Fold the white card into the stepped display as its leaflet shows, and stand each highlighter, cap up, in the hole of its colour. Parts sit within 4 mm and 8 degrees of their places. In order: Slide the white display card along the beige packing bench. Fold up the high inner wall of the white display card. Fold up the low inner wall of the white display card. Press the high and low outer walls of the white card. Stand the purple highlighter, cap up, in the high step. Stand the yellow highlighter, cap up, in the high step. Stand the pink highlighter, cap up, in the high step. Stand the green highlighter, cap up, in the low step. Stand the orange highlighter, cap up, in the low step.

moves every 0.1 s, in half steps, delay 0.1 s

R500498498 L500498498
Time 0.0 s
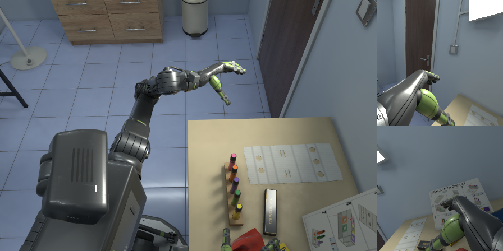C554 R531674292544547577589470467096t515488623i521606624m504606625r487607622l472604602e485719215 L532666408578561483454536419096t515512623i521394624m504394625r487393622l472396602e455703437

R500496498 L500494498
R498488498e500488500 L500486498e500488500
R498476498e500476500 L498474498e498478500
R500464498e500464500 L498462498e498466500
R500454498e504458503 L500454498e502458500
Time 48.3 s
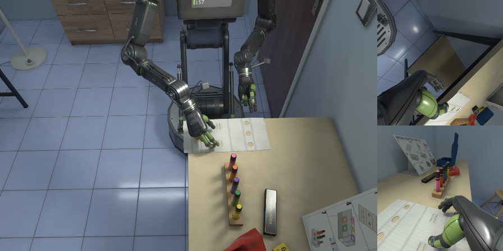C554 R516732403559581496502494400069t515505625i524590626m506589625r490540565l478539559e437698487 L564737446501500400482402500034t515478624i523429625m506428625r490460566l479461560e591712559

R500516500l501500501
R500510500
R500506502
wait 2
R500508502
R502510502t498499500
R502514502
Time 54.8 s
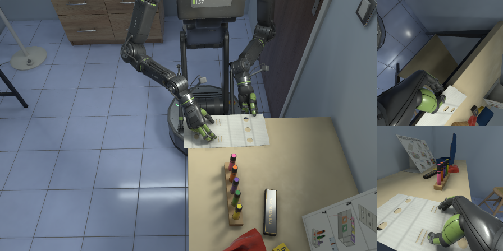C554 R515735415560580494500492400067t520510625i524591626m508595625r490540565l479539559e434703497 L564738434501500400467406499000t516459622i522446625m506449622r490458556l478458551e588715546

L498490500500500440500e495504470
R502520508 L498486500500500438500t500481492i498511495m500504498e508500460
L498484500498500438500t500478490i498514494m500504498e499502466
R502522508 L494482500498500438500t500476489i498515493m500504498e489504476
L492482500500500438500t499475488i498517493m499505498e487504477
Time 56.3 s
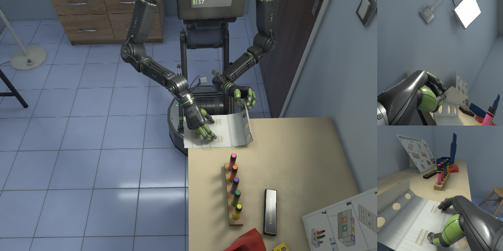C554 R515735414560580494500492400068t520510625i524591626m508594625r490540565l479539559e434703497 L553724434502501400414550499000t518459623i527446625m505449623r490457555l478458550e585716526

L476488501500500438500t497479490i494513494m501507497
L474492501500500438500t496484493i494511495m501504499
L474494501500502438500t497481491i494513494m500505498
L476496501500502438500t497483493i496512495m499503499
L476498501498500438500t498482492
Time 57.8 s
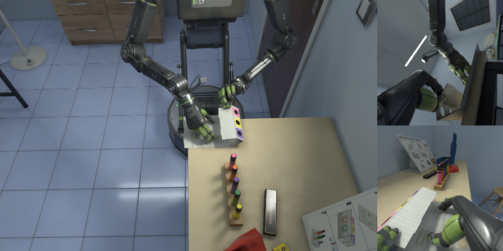C554 R515735414560580494500492400068t520509625i524591626m508594625r490540565l479539559e434703497 L533724433502500400572570502000t517458623i520444625m507450623r490457555l478458550e608709521

L486508501500500438500
L486510499502500438500
L488510500502500438500t497476488m499505497
L490508500500500444500e489510534
L488506500500500454500e472516541
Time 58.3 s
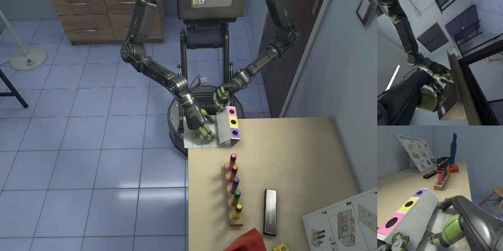C554 R515735414560580494500492400068t520509625i524591626m508594625r490540565l479539559e434703497 L530727433502500400598520502000t517458623i519444625m506451623r490457555l478458550e609709528

L490504500501500466500e464520545
L496502500501500478500
hold
hold
hold
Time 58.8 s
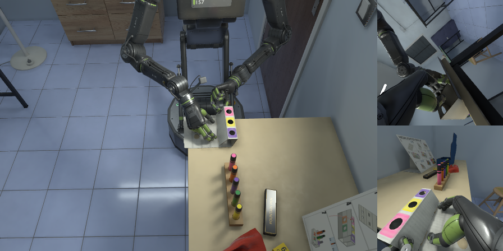C554 R515735414560580494500492400068t520509625i524591626m508594625r490540565l479539559e434703497 L528727433501500400600502501000t517458623i519444625m506451623r490457555l478458550e604712534

L500500500500498498500t496477488i500519491
hold
L498496500500500488500
L496494498499500478500e421520563
L498494498499500470500
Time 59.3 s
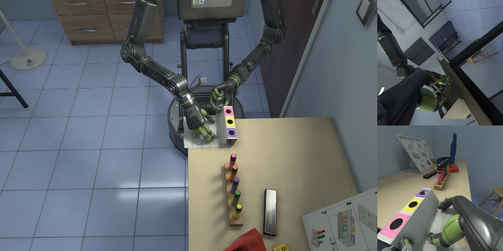C554 R515735414560580494500492400068t520509625i524591626m508594625r490540565l479539559e434703497 L528727433502500400600496502000t516458623i519444625m506451623r490457555l478458550e599713538

L502496498501500466500e402510554
L504500498501500464500
L502498498501498464500t495477488e441502520
L502496498501498468500
L502496498501500474500e474500503
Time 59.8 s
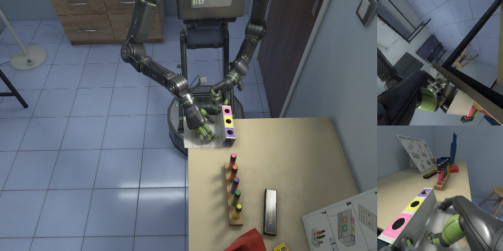C554 R515735415560580494500492400068t520510625i524591626m508594625r490540565l479539559e434703497 L529727434502501400594465502000t516458623i519444625m506451623r490457555l478458550e578716550

L500496498499500484500
L500498498
hold
Lt494477488m499504498
hold
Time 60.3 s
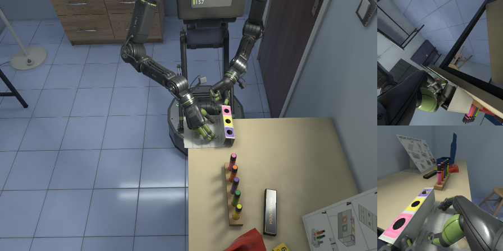C554 R515735415560580494500492400068t520510625i524591626m508594625r490540565l479539559e434703497 L529727434502500400590456502000t516458623i519444625m506451623r490457555l478458550e574716551

L498500498500500496500e496500498
L494500498500500490500e494500496
L492502498501500484500e490500496
L492504498501500480500e488502494
L492504498501500480500e490502494
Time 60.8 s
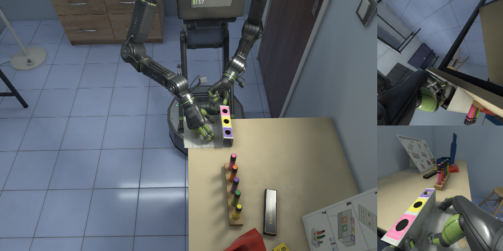C554 R515735415560580494500492400068t520510625i524591626m508594625r490540565l479539559e434703497 L527727433502501400586448501000t515458623i519444625m505451623r490457555l478458550e573716550

L494504498499500482500e496502492
L498504498498498492500e508502492
L502504498500498504500t494477489i501520491
L506502498501500514500
L508502498501502518500
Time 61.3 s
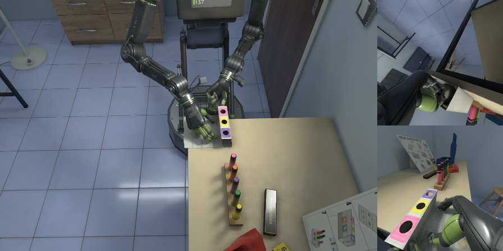C554 R515735415560580494500492400068t520510625i524591626m508594625r490540565l479539559e434703497 L527729433503500400582443502000t514458623i517444625m505450623r490457555l478458550e574716549

L506504498500500512500t495477488i503520490
L502504498
hold
Li500518491
hold
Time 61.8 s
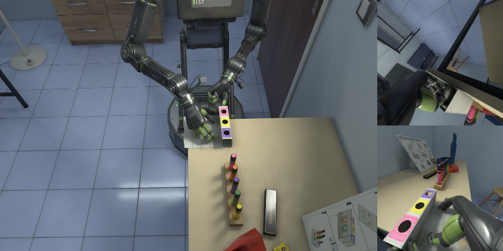C554 R515735415560580494500492400068t520510625i524591626m508594625r490540565l479539559e434703497 L527729433502500400586450502000t514459623i520445625m505450623r490457555l478458550e578716548

Li500517492
L504504498502500502500
L504506498502500512500
L502502500499500524500i497510496m500508496
L502500500499500532500i496507497
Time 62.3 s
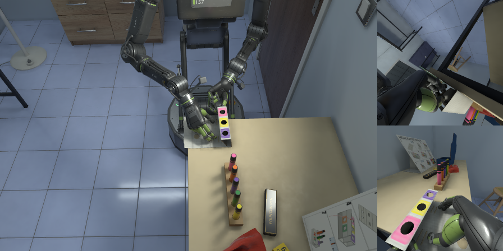C554 R515735415560580494500492400068t520510625i524591626m508594625r490540565l479539559e434703497 L527729433502500400590456502000t513459623i526448624m505448624r490457555l478458550e580716548

L502500500501500536500
L502502500501500536500t498477489i497509496m500510495
L502502500501500536500i498511495
L502502500501500536500
L502504500501500536500
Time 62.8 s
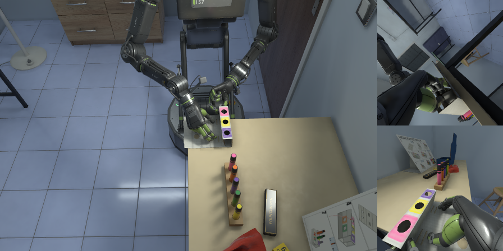C554 R515735415560580494500492400068t520510625i524591626m508594625r490540565l479539559e434703497 L528729433502500400599488502000t511459623i524448624m505447624r490457555l478458550e591715543

L502504500501500536500t501477489i498507497
L502504500501502536500e540488462
L502504500501502536500t503476489m500512494
L502504502501500534500i498507497m500514493
L500504502501500524500e511496478
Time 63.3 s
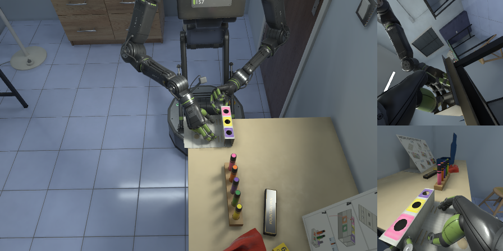C554 R515735415560580494500492400068t520510625i524591626m508594625r490540565l479539559e434703497 L528729433502500400597523502000t510459623i524450623m505446625r490457555l478458550e601713534

L498506502t505475488
L498508502500500492500
L498508502501500478500
L496508502501500470500t506475489m499515492
L498510500503500470500
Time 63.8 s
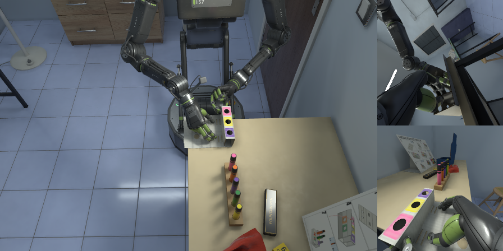C554 R515735415560580494500492400068t520510625i524591626m508594625r490540565l479539559e434703497 L528729433502500400598520502000t510459623i524449623m506446625r490457555l478458550e602712533

L498510500503500480500t507475488i497508497
Lt509474488m503512494
L500506500
L500506500502502498500t510474488i498510496
Lm500514492
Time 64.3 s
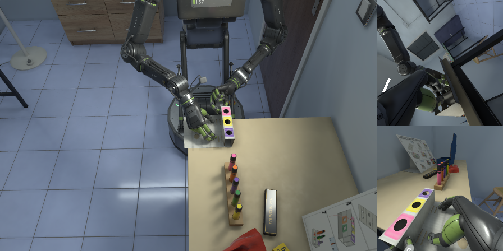C554 R515735415560580494500492400068t520510625i524591626m508594625r490540565l479539559e434703497 L528729433502500400600510502000t511459623i523448624m506447625r490457555l478458550e600713536

hold
hold
L496508500502500508500t510474487m502513492
L494506500501500518500
L494506500501500524500
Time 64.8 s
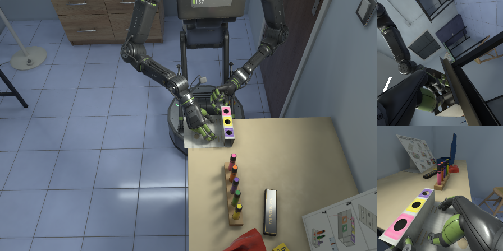C554 R515735415560580494500492400068t520510625i524591626m508594625r490540565l479539559e434703497 L528729433502500400599514502000t510460623i524450624m502447624r490457555l478458550e601713536

L492504502501500524500t512473487m503513493
L494506502499502518500
L494508500500502508500
L496510500502500492500t513473487m498516490
L496512502503500478500
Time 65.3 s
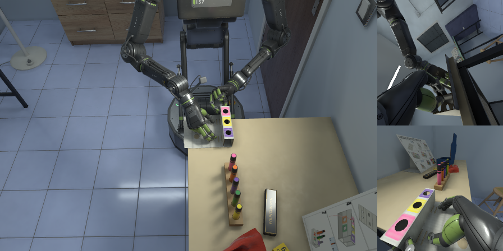C554 R515735415560580494500492400068t520510625i524591626m508594625r490540565l479539559e434703497 L527729433502499400596527502000t511459623i524451624m508447625r490457555l478458550e601713532

L496516500503500470500
L498518500503500468500
L500518502503502478500t514472486i497508496m497516490
hold
L500516500
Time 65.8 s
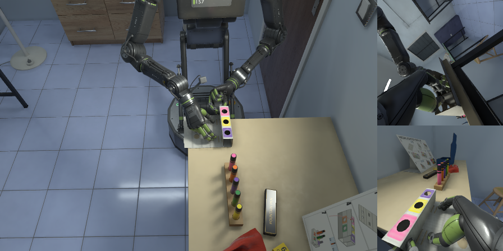C554 R515735415560580494500492400068t520510625i524591626m508594625r490540565l479539559e434703497 L527729433502499400600509502000t511459623i524450624m507447624r490457555l478458550e599714536

L500516500504500498500t515472486i497509495m499515491
hold
hold
L502512502504500504500t517472486
L504508502504500510500
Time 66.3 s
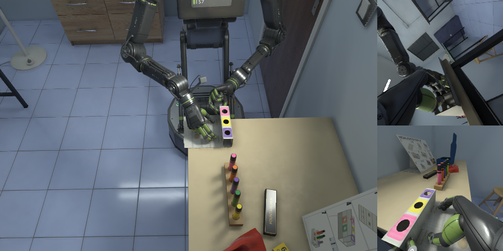C554 R515735415560580494500492400068t520510625i524591626m508594625r490540565l479539559e434703497 L527729433502499400600509502000t511459623i523450624m505447624r490457555l478458550e599714536

L506504502503502514500
L506500502501502516500e521492483
L502498502501500514500
L498496502502500510500
L496498502t511476488m500512493
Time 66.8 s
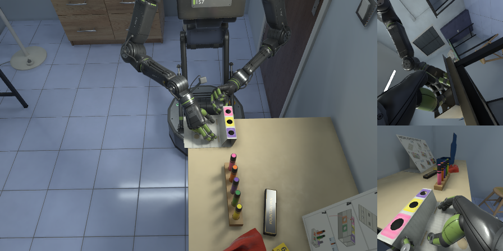C554 R515735415560580494500492400068t520509625i524591626m508594625r490540565l479539559e434703497 L528729433502501400597523502000t518459623i523447625m505449623r490457555l478458550e602712534

Lt508475487i497515494
Lt505474487i497516493
Li496517493
Lt503473486i494517492m501508495
hold
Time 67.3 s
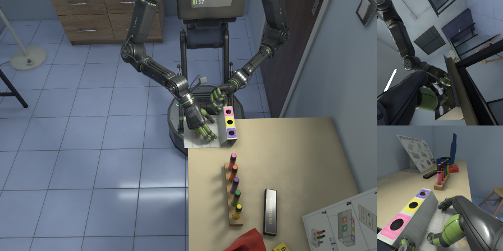C554 R515735415560580494500492400068t520509625i524591626m508594625r490540565l479539559e434703497 L528729433502501400597523502000t523459624i527447625m504452622r490457555l478458550e602712533

L502498500500500502500t500480491i493513494m501504497
L504496500500500510500t500478490i493514493m501505497
L508496500499500518500t500481492i495513494m501504498
L508496500499500514500t500480491m501506497
L506496500t500478490m500507496
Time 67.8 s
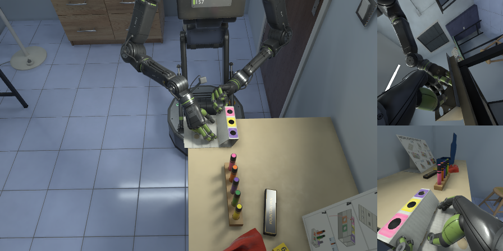C554 R515735415560580494500492400068t520509625i524591626m508594625r490540565l479539559e434703497 L529728433502501400595532502000t521459623i523446625m505451623r490457555l478458550e603712532

L504496500500500488500t499479490
L502496500501500474500t498481492i497512495m500505497
L498498500499498470500m501504498
L496498500499498468500
L496496500501500466500
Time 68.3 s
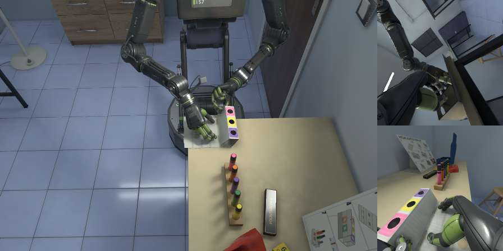C554 R515735415560580494500492400068t520509625i524591626m508594625r490540565l479539559e434703497 L529727433503500400599515503000t521459624i523446625m506452622r490457555l478458550e602712536

L498496498501500468500t497481492
L498498498499500468500
L500498498499500468500t495481492
L500496498501500472500
L500496498501500478500e455506522
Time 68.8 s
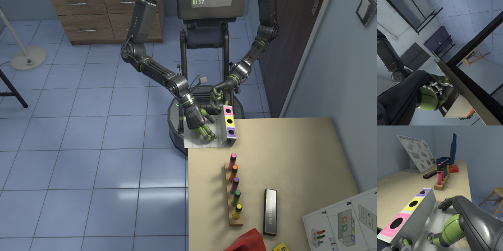C554 R515735415560580494500492400068t520509625i524591626m508594625r490540565l479539559e434703497 L528727434502500400599484502000t521459624i523446625m506452622r490457555l478458550e592715544

L500498498501498486500t495478490i497514494
Lt495476488i497516493m500505497
Lt495473486i497517492m500506496
hold
Lm499506497
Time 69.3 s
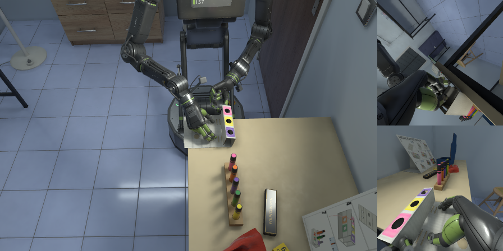C554 R515735415560580494500492400068t520509625i524591626m508594625r490540565l479539559e434703497 L528727434503501400597476503000t522459624i526447625m507452622r490457555l478458550e585716548

Li493515493
L500500496
L502500494
Lt494474486i498517492m499505497
hold
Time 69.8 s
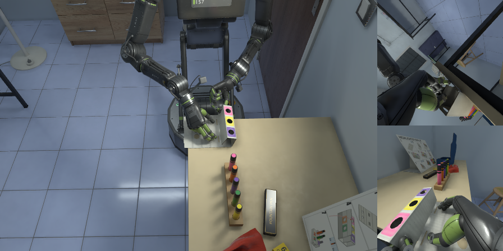C554 R515735415560580494500492400068t520510625i524591626m508594625r490540565l479539559e434703497 L528727434503501400597476503000t521458623i520445625m506453622r490457555l478458550e585716547

L502500496500500500500t493474487
hold
L502502496500500496500
L502504496500500488500t492474487i500518492m499504498
L500506494501500482500
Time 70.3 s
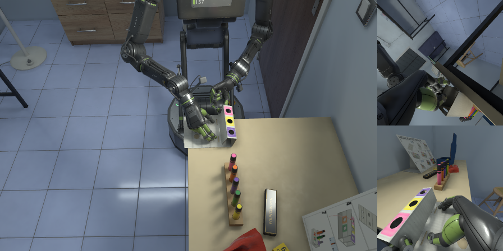C554 R515735415560580494500492400068t520510625i524591626m508594625r490540565l479539559e434703497 L528727434502501400596473502000t520458623i520445625m506453622r490457555l478458550e585716547

L496506494499500478500
L494504494499498478500t491473486i495514494m499506497
L494502494501498478500
L496502494501500480500
L496504494501500484500e488502496
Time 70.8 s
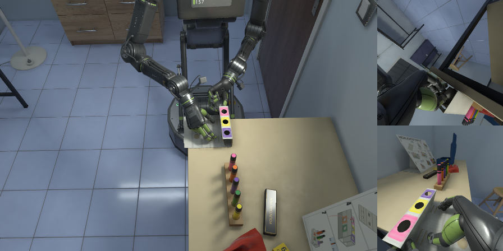C554 R515735415560580494500492400068t520510625i524591626m508594625r490540565l479539559e434703497 L527729434503501400589455502000t519459624i526447625m505451623r490457555l478458550e577716549

L496504494499500486500
L498502494500500488500
L500502494500500490500e496500494
L500502494e500500494
Lt491473486m500507496e500502496
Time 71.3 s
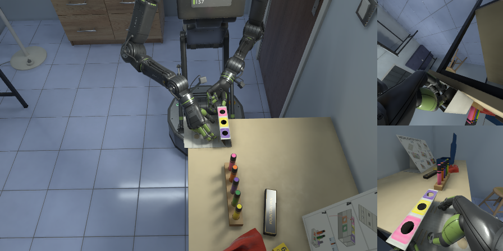C554 R515735415560580494500492400068t520510625i524591626m508594625r490540565l479539559e434703497 L526730434502500400584446502000t519459624i526447625m505451623r490457555l478458550e575716549

hold
hold
L504498496502500508500
L508496496501500516500
L512492496499500520500
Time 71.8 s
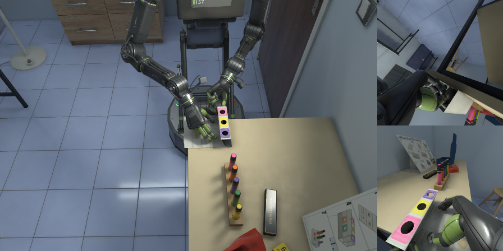C554 R515735415560580494500492400068t520510625i524591626m508594625r490540565l479539559e434703497 L527730434502500400586449502000t519460624i526448625m506450623r490457555l478458550e576716549

L514490499499498522500
L514492499499498520500t490473485i494514493
L516496499499500516500
L516498499500500512500
L512498498500500508500
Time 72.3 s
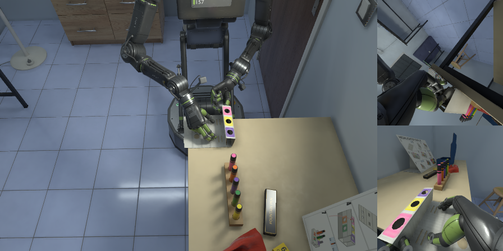C554 R515735415560580494500492400068t520509625i524591626m508594625r490540565l479539559e434703497 L531728434503500400594466503000t517459623i521446625m505450623r490457555l478458550e586716548

L506498498500500504500
hold
hold
L500500500500500510500
L498500500499500522500t491474487i499517493m500507497
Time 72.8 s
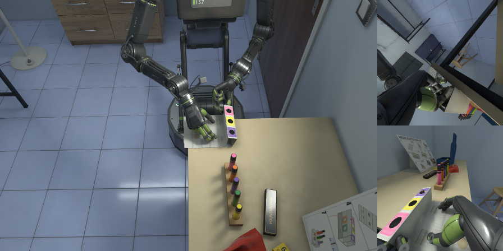C554 R515735415560580494500492400068t520509625i524591626m508594625r490540565l479539559e434703497 L531728434503500400595469503000t517459623i521446625m505450623r490457555l478458550e587715547

L496502500501500528500
L496502500501500532500
L496502500499500534500t491473486i497514493m499507497
L498502500499500534500
L498502500501500530500
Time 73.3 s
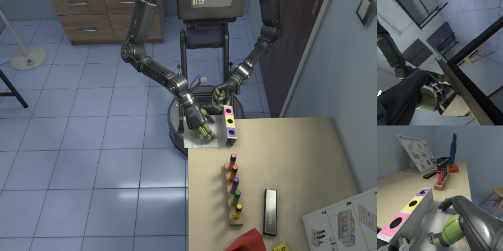C554 R515735415560580494500492400068t520509625i524591626m508594625r490540565l479539559e434703497 L530728434503500400600497503000t516459624i522447625m506450624r490457555l478458550e596714543

L498502500501502524500m500509495
L498502500499502514500
L500500500t493476488i500513495m500507496
Lt494481491i500510496m499504498
Li500510496
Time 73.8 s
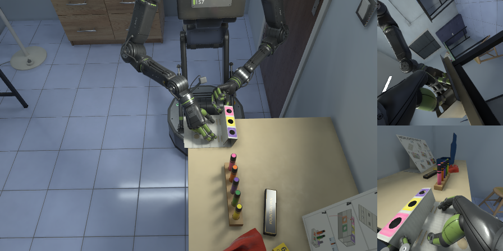C554 R515735415560580494500492400068t520509625i524591626m508594625r490540565l479539559e434703497 L529728433502500400599513502000t515459624i522447625m507449624r490457555l478458550e601713537

Lt494478489m499506496
Lt495475488i498512495m499509496
Lt496473486i497513494m499510495
L500498502
Lm499510494
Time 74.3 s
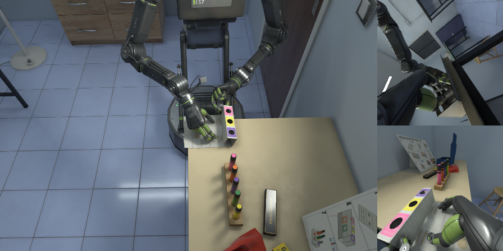C554 R515735415560580494500492400068t520509625i524591626m508594625r490540565l479539559e434703497 L529728433502500400599512502000t515459624i524447625m507448625r490457555l478458550e601713537

hold
hold
L498500502500500498500
L494500502500500496500
L494502502500500492500
